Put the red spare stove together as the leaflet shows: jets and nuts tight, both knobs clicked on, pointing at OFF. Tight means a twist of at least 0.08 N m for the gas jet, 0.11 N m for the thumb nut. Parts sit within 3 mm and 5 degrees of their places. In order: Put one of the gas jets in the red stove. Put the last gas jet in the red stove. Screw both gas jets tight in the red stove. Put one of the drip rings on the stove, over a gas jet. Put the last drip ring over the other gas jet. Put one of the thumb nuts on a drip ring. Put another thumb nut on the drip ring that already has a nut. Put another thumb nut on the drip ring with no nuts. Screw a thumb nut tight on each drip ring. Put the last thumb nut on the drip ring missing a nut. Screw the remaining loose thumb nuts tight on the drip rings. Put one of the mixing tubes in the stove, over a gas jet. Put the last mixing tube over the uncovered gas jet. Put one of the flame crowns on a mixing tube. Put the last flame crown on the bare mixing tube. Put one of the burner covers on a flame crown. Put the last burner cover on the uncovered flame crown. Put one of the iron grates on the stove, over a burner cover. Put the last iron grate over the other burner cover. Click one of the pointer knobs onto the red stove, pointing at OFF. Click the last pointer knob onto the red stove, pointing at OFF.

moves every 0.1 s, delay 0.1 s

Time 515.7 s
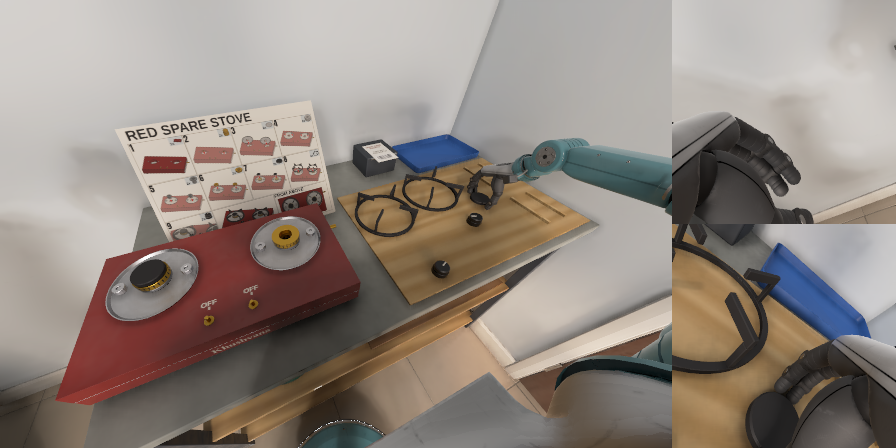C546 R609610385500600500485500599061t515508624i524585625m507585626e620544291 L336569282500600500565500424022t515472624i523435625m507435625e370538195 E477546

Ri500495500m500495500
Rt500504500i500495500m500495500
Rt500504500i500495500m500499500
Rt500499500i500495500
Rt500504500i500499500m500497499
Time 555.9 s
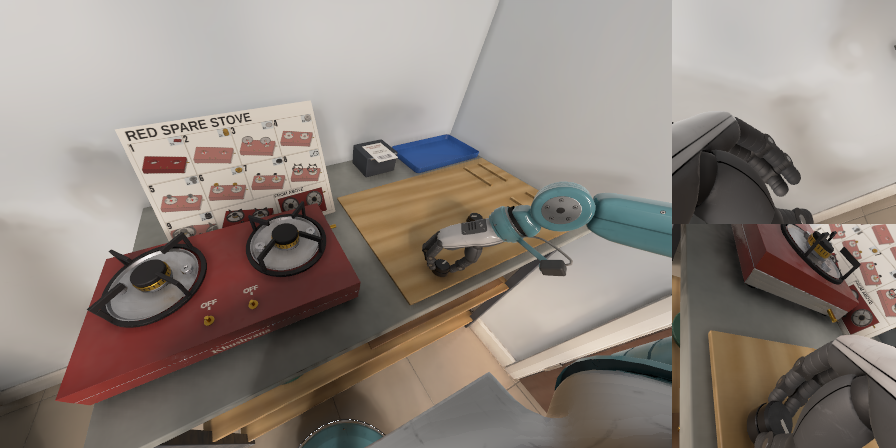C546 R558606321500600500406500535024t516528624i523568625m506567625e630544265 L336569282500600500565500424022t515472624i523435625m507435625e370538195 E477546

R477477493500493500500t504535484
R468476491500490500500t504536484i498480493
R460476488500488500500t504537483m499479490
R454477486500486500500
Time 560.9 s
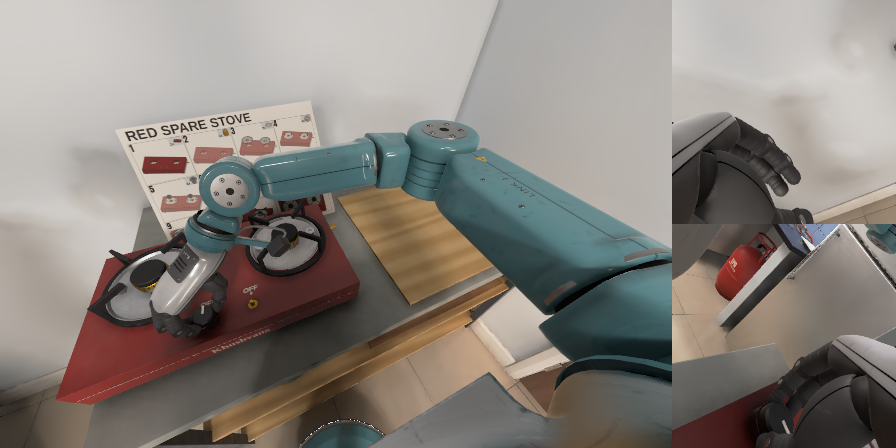C546 R447591288489599499435492425023t515529623i523567625m505567625e534544325 L336569282500600500565500424022t515472624i523435625m507435625e369538195 E477546

R500497501
R499497501
R499497501
hold
hold
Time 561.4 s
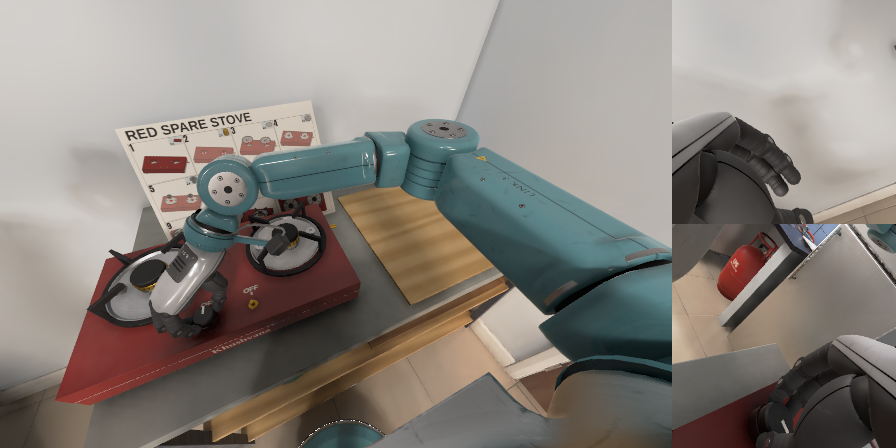C546 R447591288490600499435493425024t515528624i524568625m505567625e534544325 L336569282500600500565500424022t515472624i523435625m507435625e370538195 E477546

R499498501t502520494i499490498m500489496
R499499501t500501500i500499500m500499500
R500500501t500499500i500501500m500501500
Rt500499500i500501500m500502500
Rt499499499i500502499m500502499
Rt499498500i500502500m500502500
R500500500t500492500i500507500m500506500
R500499500i500507500m501507500
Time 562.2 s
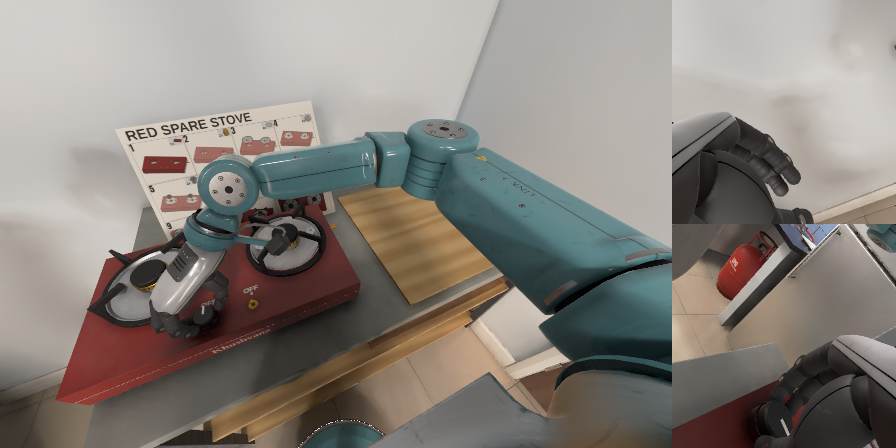C546 R447591288490599499434493425030t515526624i524571625m505571625e535544325 L336569282500600500565500424022t515472624i523435625m507435625e370538195 E477546

R500494500i500504500m501503500
R501488500i500499500
R506482503500501500500t500500501e507487502
R514480507500502500500e515485504
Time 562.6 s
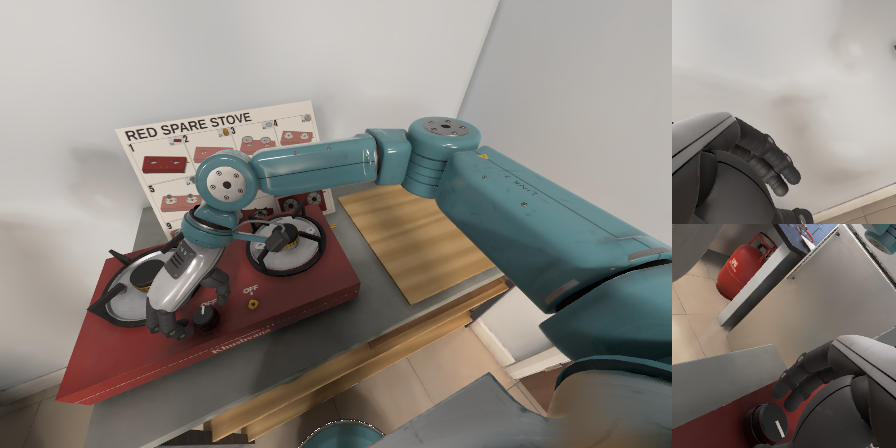C546 R447588288490599499434493425043t515519624i524577625m506576626e535543325 L336569282500600500565500424022t515472624i523435625m507435625e370538195 E477546

R526485513500504500500e529489506
R538491519500505499500e542494507
R547495523500506499500e551497505
R551498525500507498500e556500502
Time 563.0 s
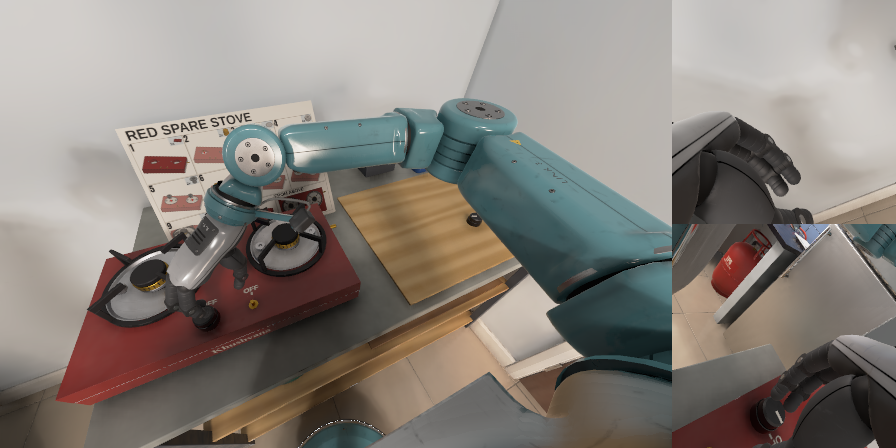C546 R457582293490600500431493428041t515519625i524575625m506575626e546538327 L336569282500600500565500424022t515472624i523435625m507435625e370538195 E477546

R552500525500507498500e556502497
R551501526500507498500e556503493
R551502526499507499500e554504489
R552503526499507499500e552504485
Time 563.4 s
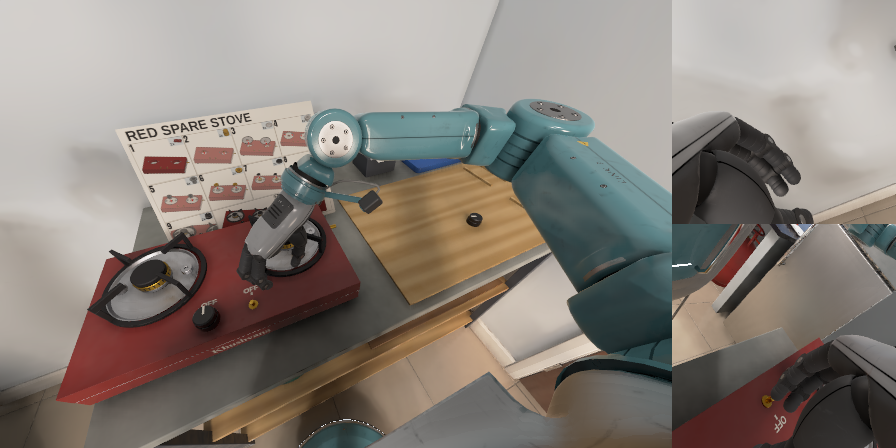C546 R479582304492600501423495436041t515519625i524575625m506575626e570539326 L336569282500600501565500424022t515472624i523435625m507435625e370538195 E477546

R552504526500506498500e550504481
R552504525500506498500e546503478
R552505525500507498500e542503476
R551506526500507498500e541503474
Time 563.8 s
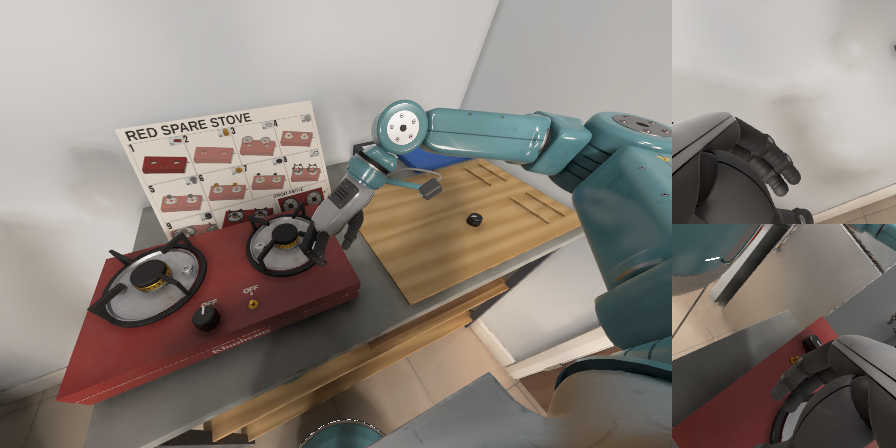C546 R501583315493600501418495444041t515519625i524575625m506575626e592540318 L336569282500600501565500424022t515472624i523435625m507435625e370538195 E477546

R551506526500507498500e535502474
R551506526499507498500e531502474
R552506526499507499500e527501474
R552506526500507499500
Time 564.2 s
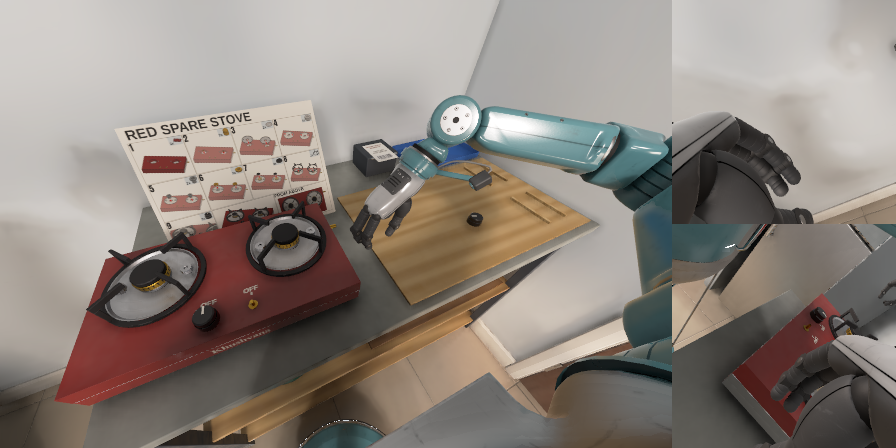C546 R522585325495600501412496453041t515519625i524575625m506575626e607541307 L336569282500600500565500424022t515472624i523435625m507435625e370538195 E477546

R551507526500507498500
R551507526500507498500
R551507526500507498500
R551508526500507498500
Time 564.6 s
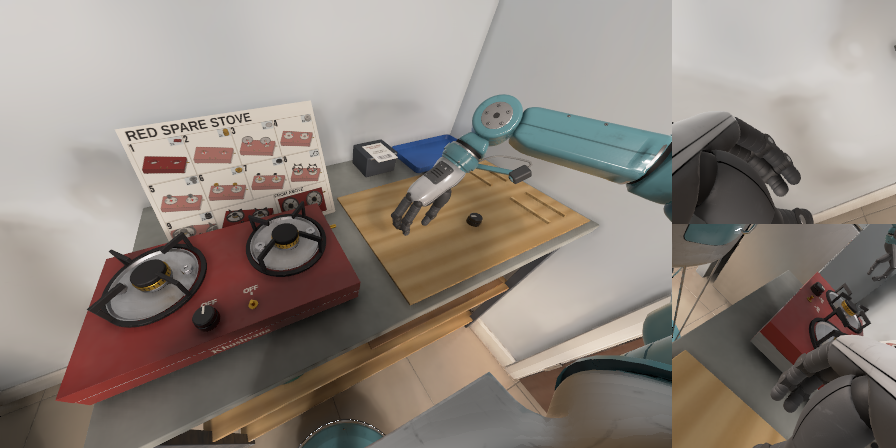C546 R544588336496600501408497462041t515519625i524575625m506575626e616542297 L336569282500600500565500424022t515472624i523435625m507435625e370538195 E477546

R551508526499507498500
R551508526499507499500
R551509525500507499500
R551509525500507498500
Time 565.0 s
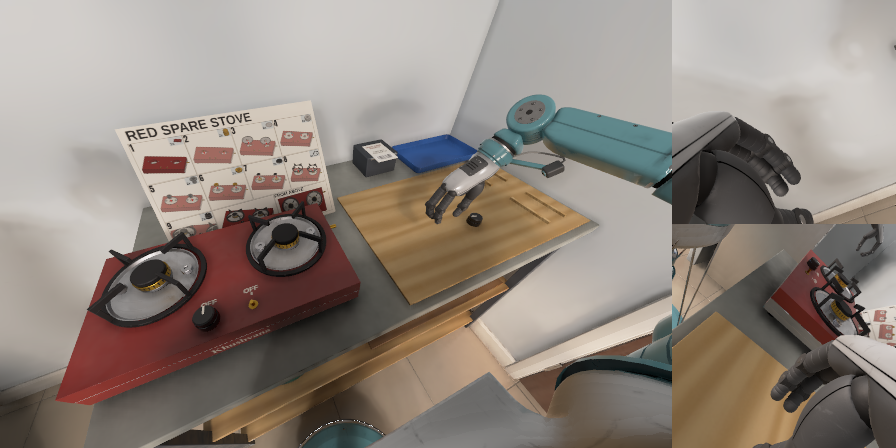C546 R566591347497600500404497472041t515519625i524575625m506575626e619542294 L336569282500600500565500424022t515472624i523435625m507435625e370538195 E477546

R551509526500507498500
R549510526500507498500
R540509521500506498500
R528507515500504498500e491500512
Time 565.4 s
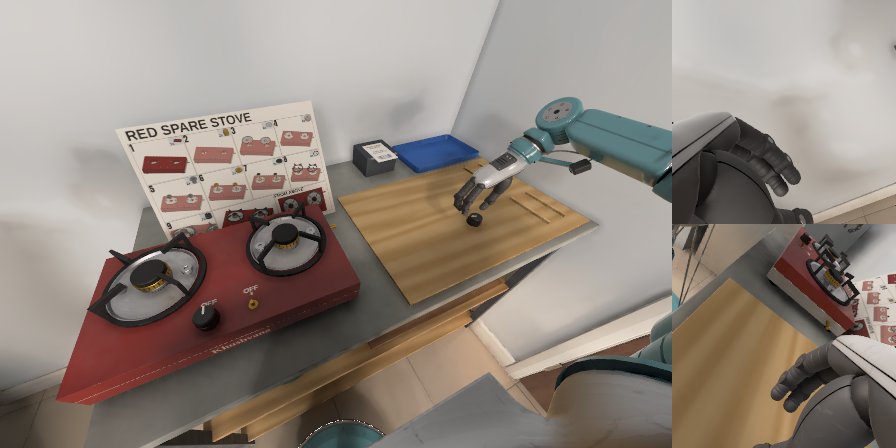C546 R588595358498600500402499481041t515519625i524575625m506575626e617544296 L336569282500600500565500424022t515472624i523435625m507435625e370538195 E477546

R514504509e493498509
R505501504
hold
hold
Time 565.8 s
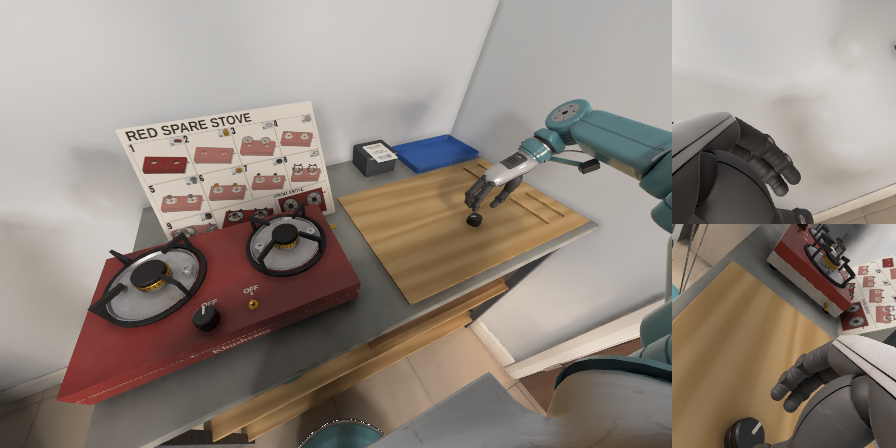C546 R595597362500600500401500485041t515519625i524575625m506575626e614544300 L336570282500600500565500424022t515472624i523435625m507435625e370538195 E477546

hold
hold
R500509500
R500519500
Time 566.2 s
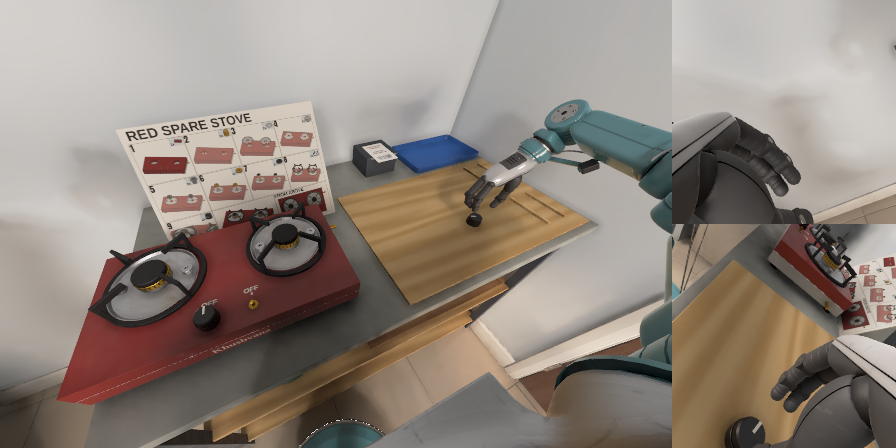C546 R595598362500600500401500485041t515519625i524575625m506575626e614544300 L336570282500600500565500424022t515472624i523435625m507435625e370538195 E477546

R500524500
R500522501
R500516501
R499509500
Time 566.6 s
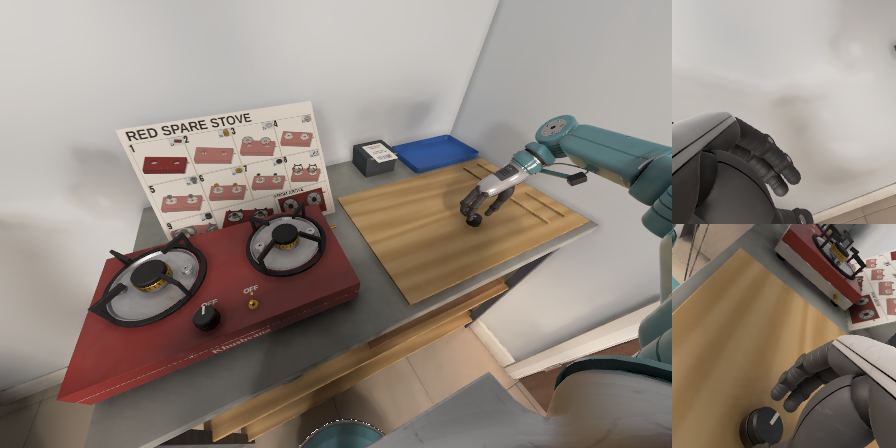C546 R595606362500600500401500485041t515519625i524575625m506575626e613546301 L336570282500600500565500424022t515472624i523435625m507435625e370538195 E477546

R500504500
R500501500
hold
hold
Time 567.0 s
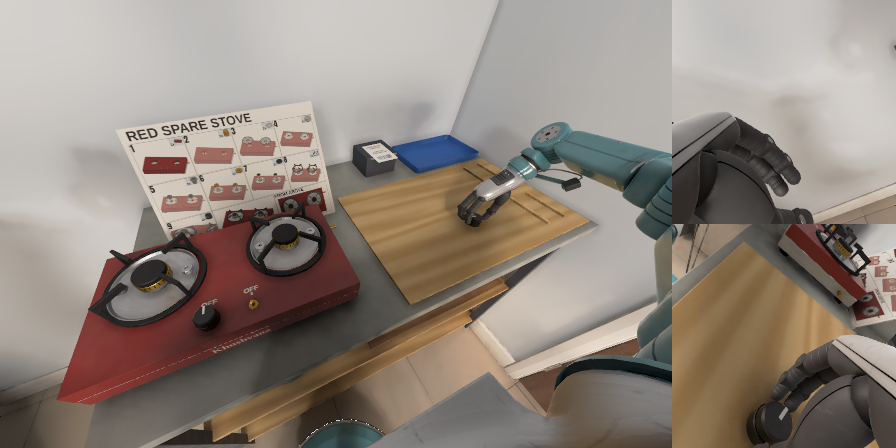C546 R595609362500600500401500485041t515519625i524575625m506575626e612547301 L336570282500600500565500424022t515472624i523435625m507435625e370538195 E477546

hold
Rt500506500i500495500m501494500
hold
Rt500506500i500495500m500494500
Rt500506500i500495500m500494500
Rt500505500i500495500m500494500
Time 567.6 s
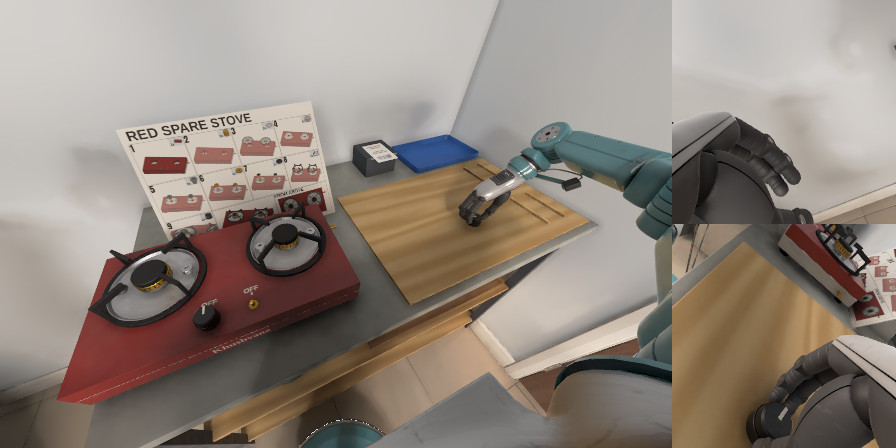C546 R595609362500600500401500485031t515524625i524570625m507570626e613547301 L336570282500600500565500424022t515472624i523435625m507435625e370538195 E477546

Rt500500499i500498500m500499499
Rt501517495i499494498m499492496
Rt503532488i498487496m499485494
Rt505543480i497481493m499480491
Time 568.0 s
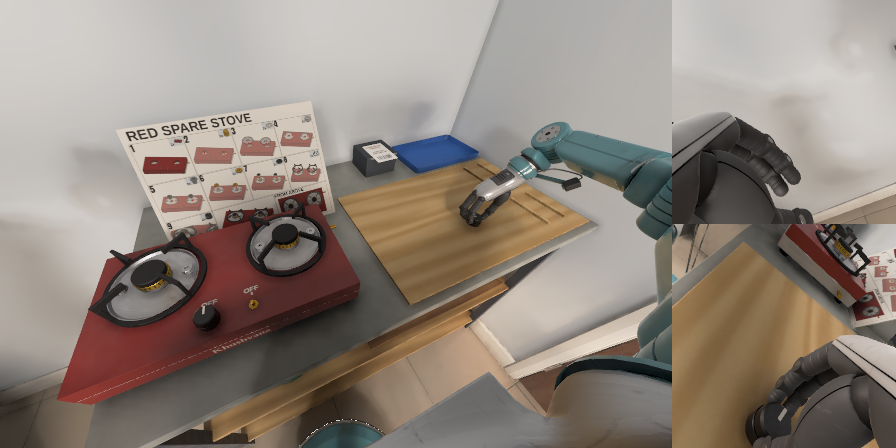C546 R595608362500600500401500485027t515526625i524567625m506567625e613547301 L336570282500600500565500424022t515472624i523435625m507435625e370538195 E477546

Rt505540481i497480493
R499498500m499479490
R498493499
R492488497500502500500t505539482
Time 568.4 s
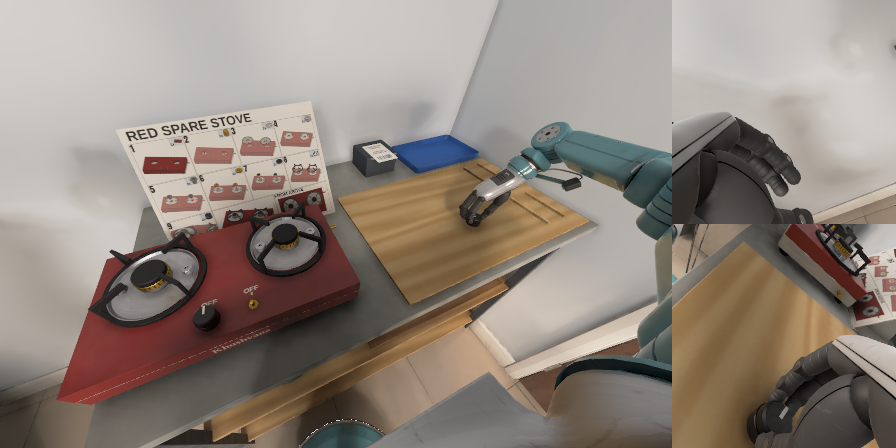C546 R595608362500600500401500485024t515529624i523567625m506568626e613547301 L336570282500600500565500424022t515472624i523435625m507435625e370538195 E477546

R483485495500504500500
R473483492500506501500
R465481490500508501500t504536484i498481493m500480491
R459480487500510500500t503530488i499484495m500483493
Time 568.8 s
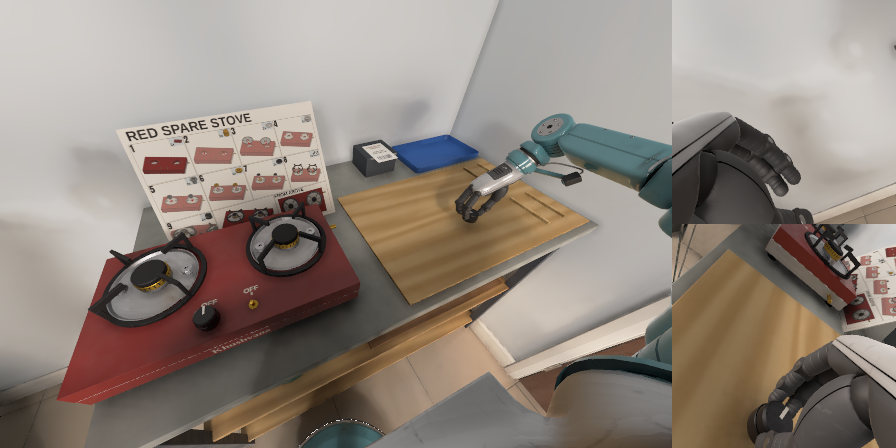C546 R588602360500600500401500490024t515529624i523568625m505567625e616545297 L336570282500600500565500424022t515472624i523435625m507435625e370538195 E477546

R455479485500511500500t503534486i498482494m500481492
R452480483500511501500t504537483i497480493m500480491
R451481482500511501500t504539482i497479493m500479490
R451481481500512501500
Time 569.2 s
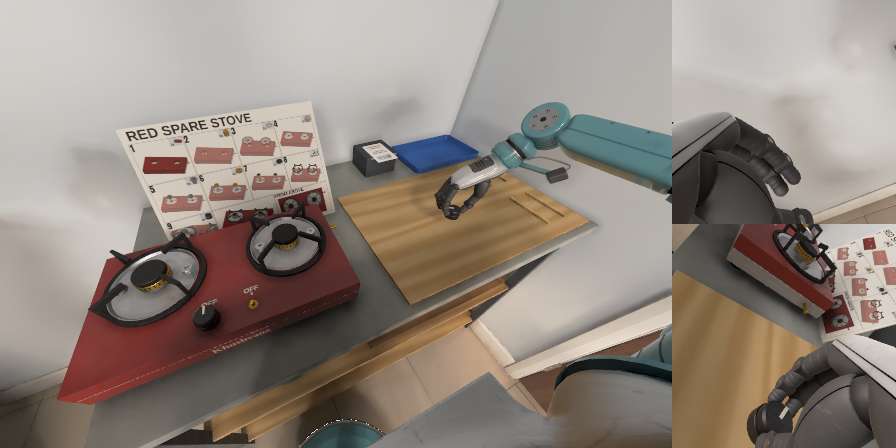C546 R570594354501600501400501505024t515528624i524567625m505567626e620542291 L336570282500600500565500424022t515472624i523435625m507435625e370538195 E477546

R451482481499512501500
R451483480499512501500
R451484479500512501500
R451484478500512501500
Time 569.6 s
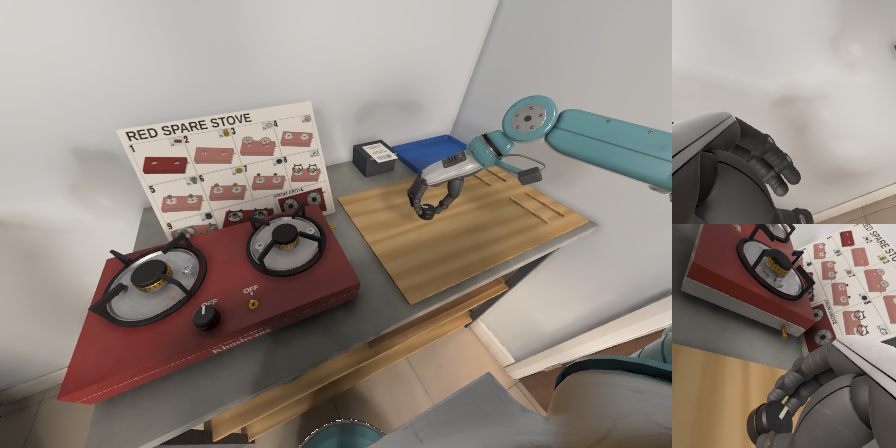C546 R549587346501600500402501522024t514529624i524567625m506568626e620542291 L336570282500600500565500424022t515472624i523435625m507435625e370538195 E477546

R451485477500512501500e489497518
R452486477499512501500e483494523
R452486476499512501500
R452488475500512500500
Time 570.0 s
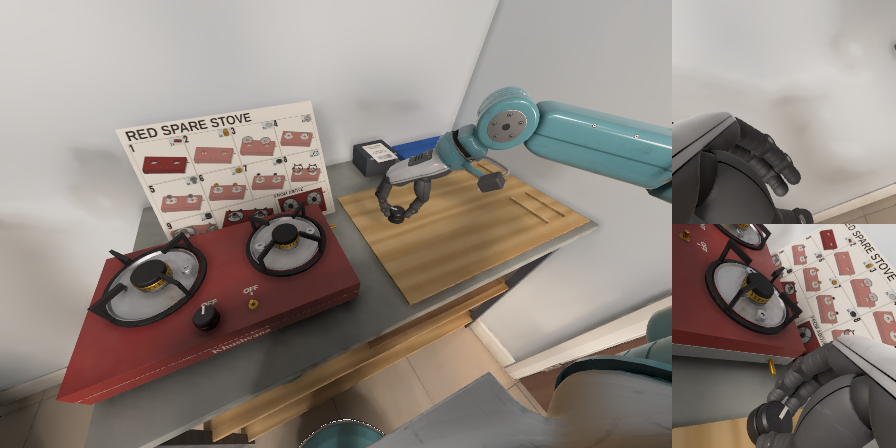C546 R529580337500600501408500538024t514529624i524567625m506568626e616540297 L336570282500600500565500424022t515472624i523435625m507435625e370538195 E477546

R452489474500512500500
R452489473500512501500
R453490472500512501500
R453491472499513501500t506539482m499478490e444482532
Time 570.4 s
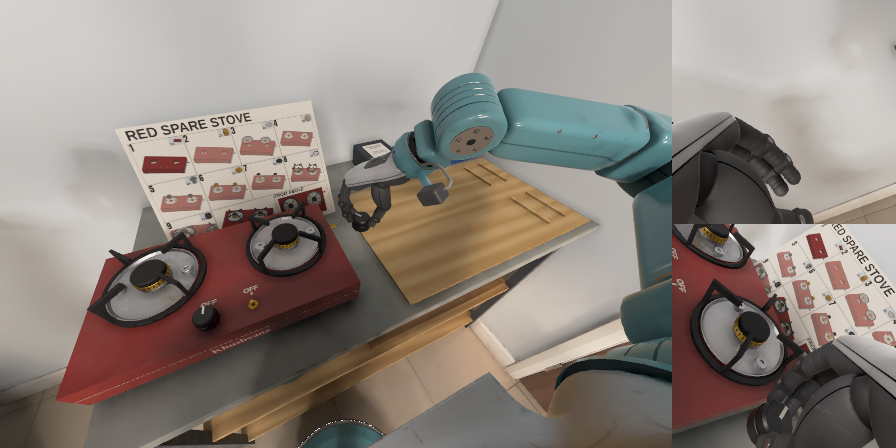C546 R509575326501600501416500554024t514529624i524567625m506568626e602537312 L336569282500600500565500424022t515472624i523435625m507435625e370538195 E477546

R453493471499513501500
R454495470500512501500
R454498469500512500500
R454500468500512500500
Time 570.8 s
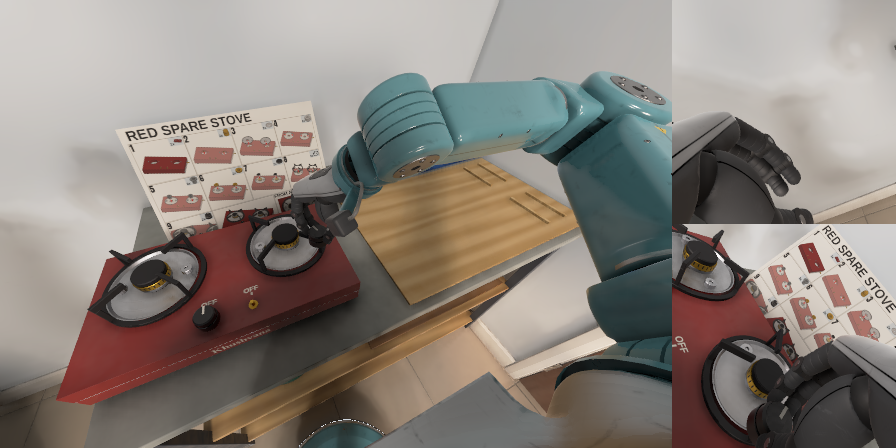C546 R489572314500600500426500568024t514529624i524567625m506568626e576530324 L336570282500600500565500424022t515472624i523435625m507435625e370538195 E477546

R455503468500512500500e423487500
R460507470500511501500e433490494
R467511475500509501500
R475511481500507501500
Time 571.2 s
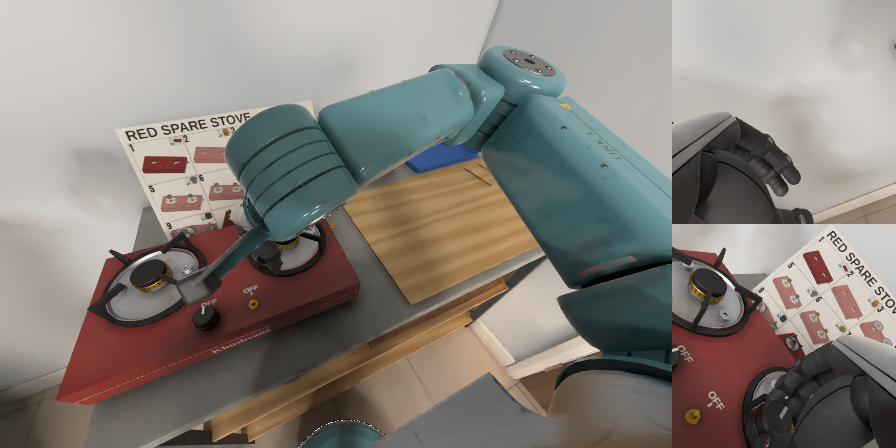C546 R471573301501600500439500579024t514529624i524567625m506568626e545525325 L336569282500600500565500424022t515472624i523435625m507435625e370538195 E477546

R484510487500504500500
R492507493500502500500
hold
hold
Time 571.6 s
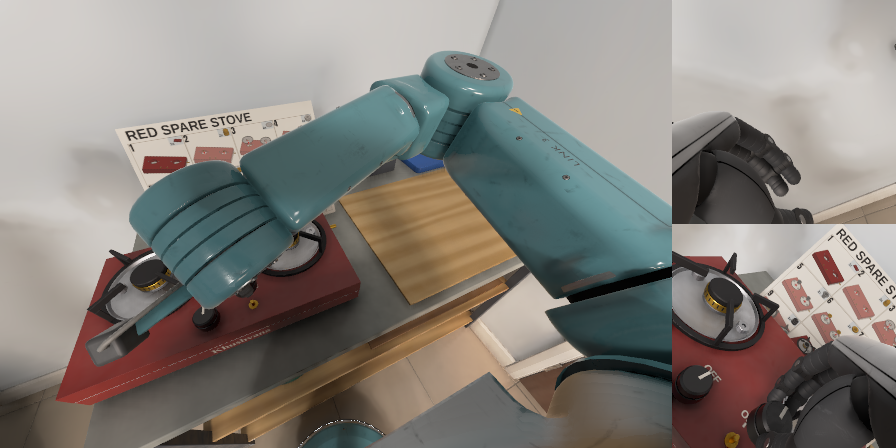C546 R463577295500600500445500583024t514529624i524567625m506568626e532526322 L336569282500600500565500424022t515472624i523435625m507435625e370538195 E477546

hold
R500507499501501500500
R499513499
R499516499501501500500t507539482i496479492
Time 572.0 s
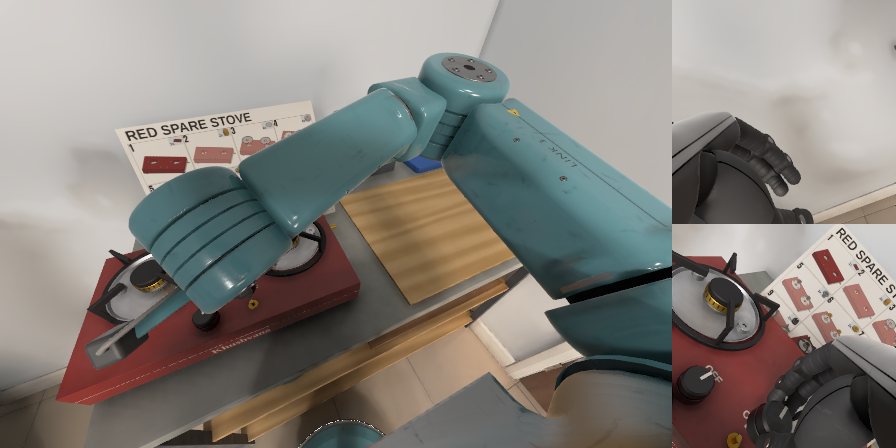C546 R463578295500600501446499584024t514529624i524567625m506568626e532526322 L336569282500600500565500424022t515472624i523435625m507435625e370538195 E477546

R500516499501501500500
R501516499501501500500
R500514499
R500511500
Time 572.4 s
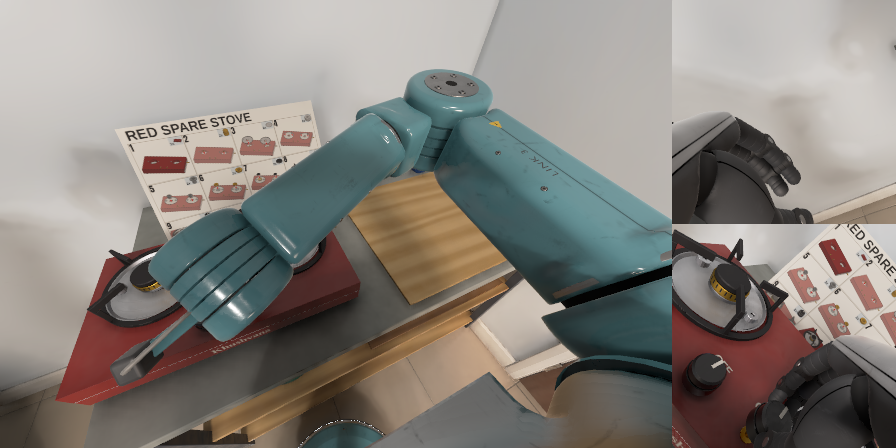C546 R463585294500600502447498585024t516528624i523567625m506567626e530530322 L336569282500600500565500424022t515472624i523435625m507435625e370538195 E477546

R500508500
R500506500
R500504500
R500502500
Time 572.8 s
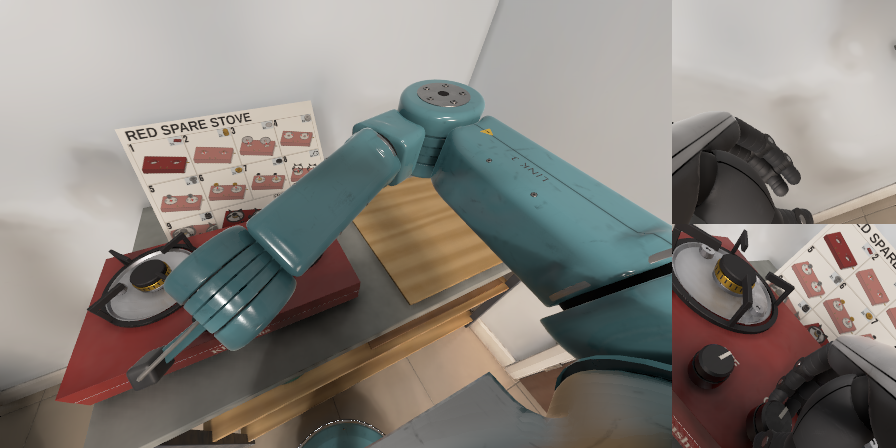C546 R463589294500600503447498585024t517528624i523568625m506567626e529533322 L336569282500600500565500424022t515472624i523435625m507435625e370538195 E477546

Rt503539482
hold
hold
R500503500
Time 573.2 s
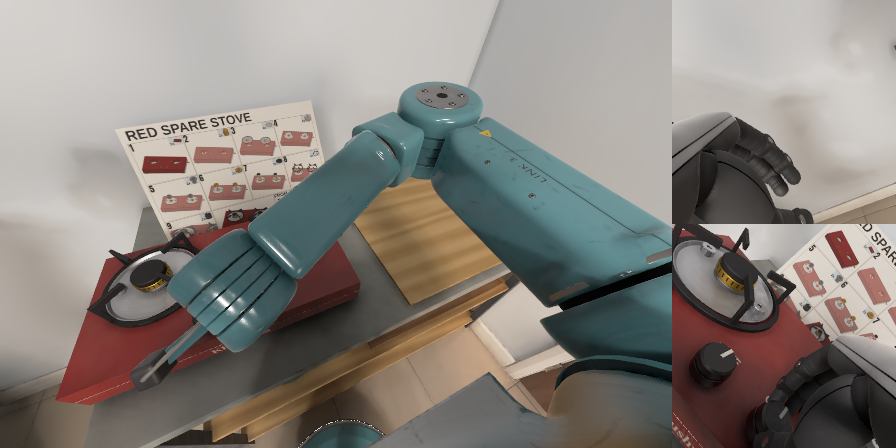C546 R463589294500600502447498585024t516528624i523567625m506567626e529533322 L336569282500600500565500424022t515472624i523435625m507435625e370538195 E477546

R500506500e499501500
R500508500e499501500
R500508500
R500511500
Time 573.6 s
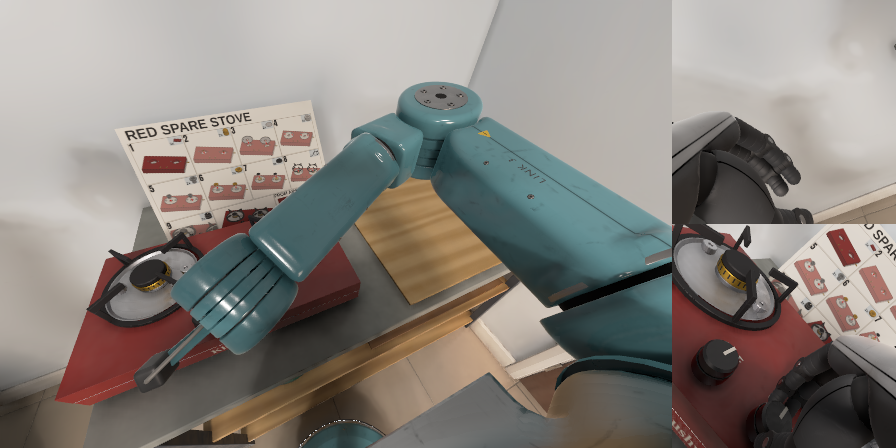C546 R463591294500600503447498585024t516528624i523567625m506567625e529533322 L336569282500600500565500424022t515472624i523435625m507435625e370538195 E477546

R500513500
R500513500t505540481i498480493m499480491
R500512500
R501508500
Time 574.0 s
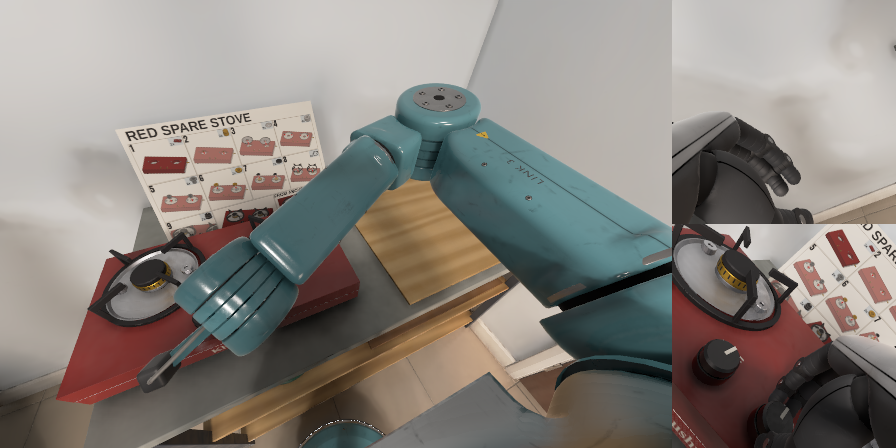C546 R463591295499600503447497585024t515528624i523567625m505567625e528533323 L336569282500600500565500424022t515472624i523435625m507435625e369538195 E477546

R501503500
R501499500
R501497500
R500497500
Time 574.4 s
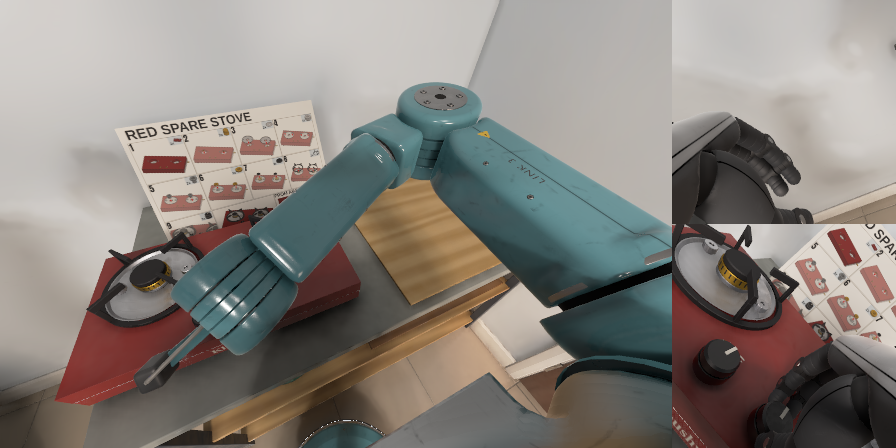C546 R463591294500600502447498585024t515528624i523567625m504567625e529533322 L336569282500600500565500424022t515472624i523435625m507435625e370538195 E477546

R500497500
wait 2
R501498500t502521493i499490497m501489496
R501500500t500501500i500500501m500499500
Rt500499500i500501500m500501500
Rt500499500i500501500m499501500
Rt500499499i500501499m500502499
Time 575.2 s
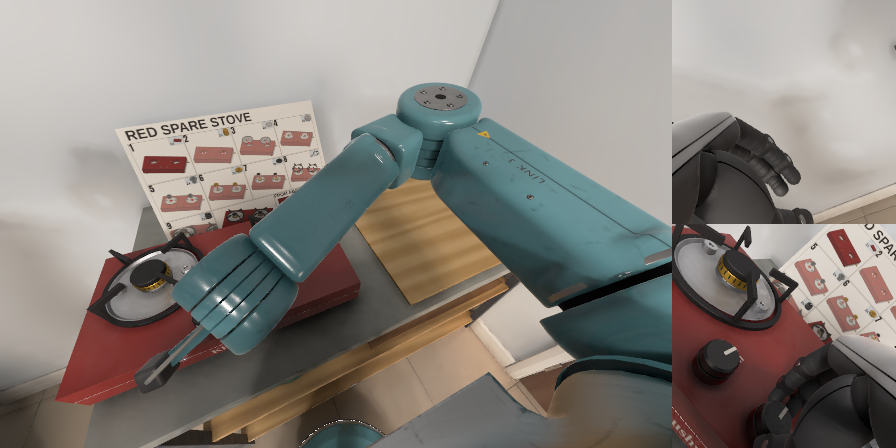C546 R463591294500600503447498585028t516526624i524569626m505569626e529533322 L336569282500600500565500424022t515472624i523435625m507435625e370538195 E477546

Rt500498500i500502500m500502500
Rt500490500i500509500m500508500
R500499500i500510500m501507500
R500495500t500493500i500506500
R500489500t500498500i500500499m502502500
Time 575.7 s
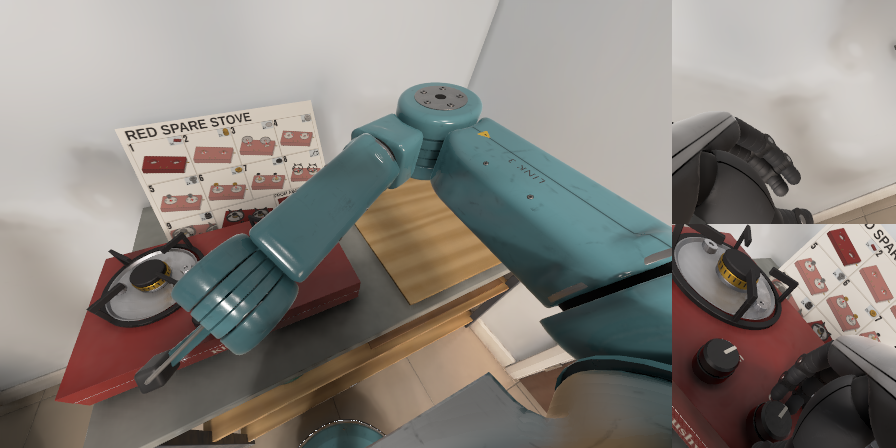C546 R463591294500600502447498585043t515519624i524577626m505575626e529533322 L336569282500600500565500424022t515472624i523435625m507435625e370538195 E477546

R501482501500499500500i500498500
R503475504500498500500i500498500
R510471511500495500500e524481504
R517469518500491500500
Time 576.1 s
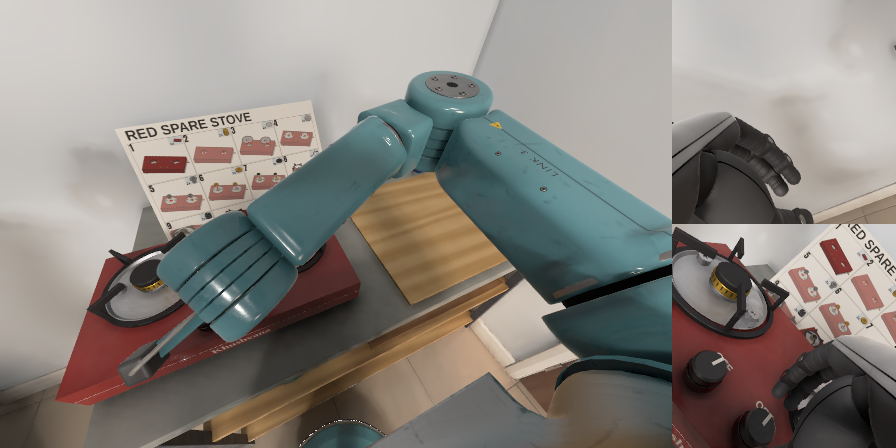C546 R464584295500600502446498584046t515516624i524577625m506577626e531529322 L336569282500600500565500424022t515472624i523435625m507435625e370538195 E477546

R526471523499487500500
R532475526499484500500
R537479526500483500500
R539482524500483499500
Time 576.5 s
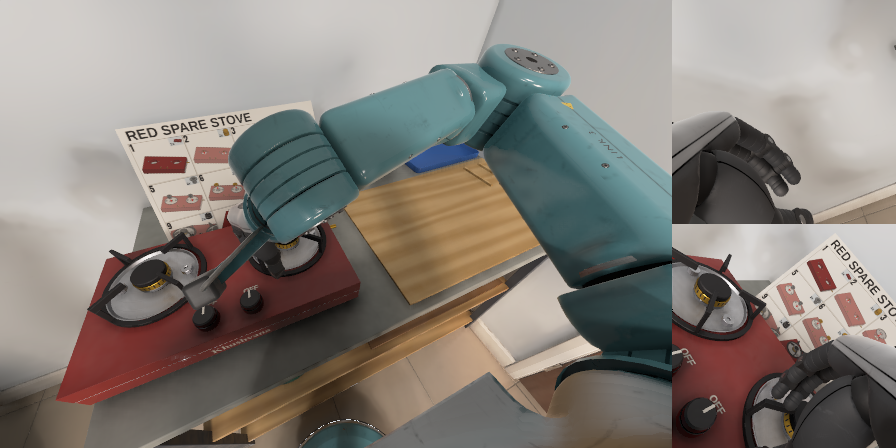C546 R474572304499600502432498573046t515517624i524577625m507577626e552525326 L336569282500600500565500424022t515472624i523435625m507435625e370538195 E477546

R541486520499482499500
R542488517499482500500
R544490514499482500500
R545491510500482499500
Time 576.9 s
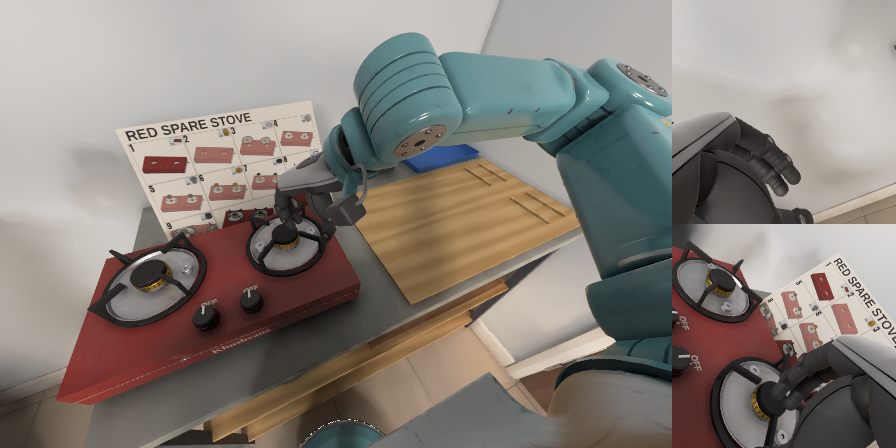C546 R491565312499600501416499554046t515517624i524577625m507577626e581529322 L336569282500600500565500424022t515472624i523435625m507435625e370538195 E477546

R546493506500482499500e552508470
R546495503500483499500
R539496501499486499500
R529498500499489499500
